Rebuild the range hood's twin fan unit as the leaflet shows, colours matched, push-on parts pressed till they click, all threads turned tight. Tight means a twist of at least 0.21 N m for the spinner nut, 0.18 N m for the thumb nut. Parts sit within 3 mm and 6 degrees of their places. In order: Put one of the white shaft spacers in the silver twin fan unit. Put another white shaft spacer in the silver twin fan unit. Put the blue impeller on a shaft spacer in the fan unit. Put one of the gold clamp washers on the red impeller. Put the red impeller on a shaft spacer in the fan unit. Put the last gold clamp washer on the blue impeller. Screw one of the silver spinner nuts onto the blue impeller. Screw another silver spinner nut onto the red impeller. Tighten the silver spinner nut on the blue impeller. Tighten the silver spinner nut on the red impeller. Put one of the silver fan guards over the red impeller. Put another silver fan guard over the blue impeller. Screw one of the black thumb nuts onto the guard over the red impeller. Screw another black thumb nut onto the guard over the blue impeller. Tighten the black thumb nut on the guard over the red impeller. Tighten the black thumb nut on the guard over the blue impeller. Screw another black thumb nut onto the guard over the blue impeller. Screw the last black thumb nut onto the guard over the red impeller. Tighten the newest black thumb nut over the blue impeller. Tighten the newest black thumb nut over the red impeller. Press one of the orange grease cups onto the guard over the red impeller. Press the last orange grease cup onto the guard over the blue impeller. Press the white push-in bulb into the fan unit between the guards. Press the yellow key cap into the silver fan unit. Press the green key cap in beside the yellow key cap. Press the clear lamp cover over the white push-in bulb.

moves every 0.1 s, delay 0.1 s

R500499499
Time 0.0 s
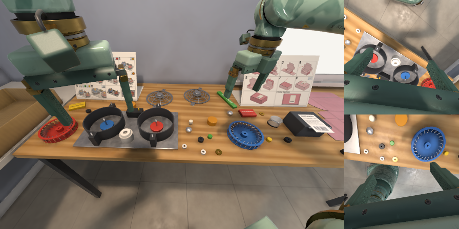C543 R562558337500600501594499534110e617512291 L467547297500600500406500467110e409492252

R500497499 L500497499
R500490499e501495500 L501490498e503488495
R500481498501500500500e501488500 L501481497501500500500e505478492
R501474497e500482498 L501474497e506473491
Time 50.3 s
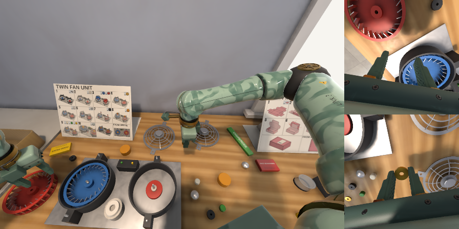C543 R518614328499600501498499600027e588540321 L385617292501600502575499566053e369549221

L451503496
L463511498
L480515499
L492514499e501503502
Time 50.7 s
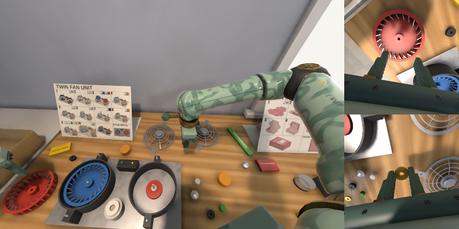C543 R518614328499600501498499600027e588540321 L364618291500600501575499566053e369550219

L499509500e500499502
hold
hold
L500499500500500500500
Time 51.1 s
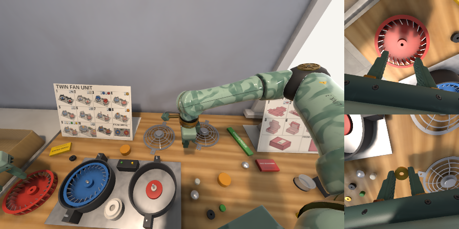C543 R518614328499600501498499600027e588540321 L361622291500600501575499566053e369550220

hold
L501500500
L501506500
L501514500
L500524500
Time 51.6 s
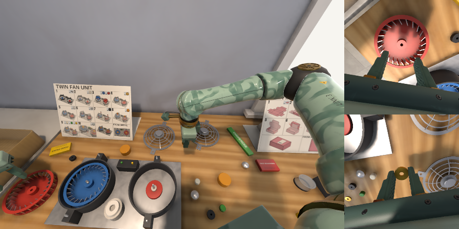C543 R518614328499600501498499600027e588540321 L362623291500600501575499566053e369551220

L500531499
L501534499
L501533500500501500500
L500528500
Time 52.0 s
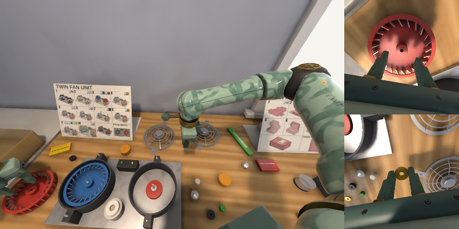C543 R518614328499600501498499600027e588540321 L362635291500600501575499566053e370556222

L500522500
L500514499
L500508499
L500503500
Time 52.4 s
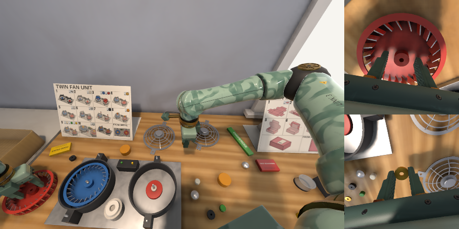C543 R518614328499600501498499600027e588540321 L362645291500600501575499566053e372560225

hold
hold
L500500499500500500460
L500500499500500500460
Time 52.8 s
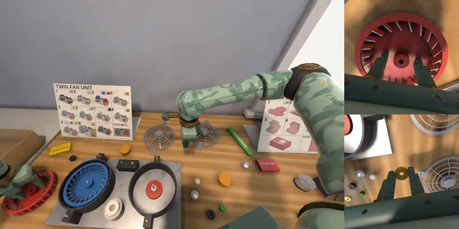C543 R518614328499600501498499600027e588540321 L362646291500600501575499566053e372561225

L500499499500500500460
L500499500500500500490
L500499500500500500490
L501499500500500500490
hold
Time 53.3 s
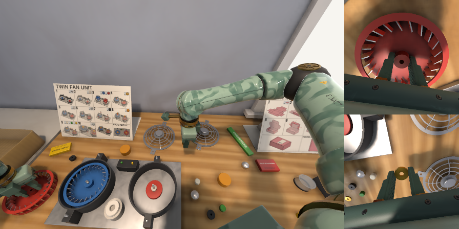C543 R518614328499600501498499600027e588540321 L362646291500600501575499566029e372561225

hold
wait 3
L500490500
L500480499
L501465499
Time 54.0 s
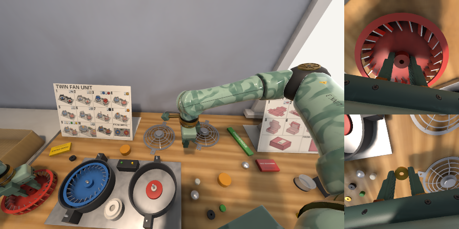C543 R518614328499600501498499600027e588540321 L362643291500600501575499566029e371559224

L504453500
L512445500
L522445500e496477490
L535451500e497479494
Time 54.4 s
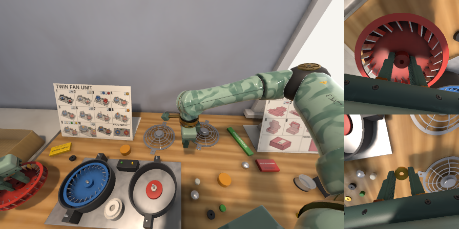C543 R518614328499600501498499600027e588540321 L365624291500600501575499566029e370553220

L546461500
L555475500
L560485500
L562494500
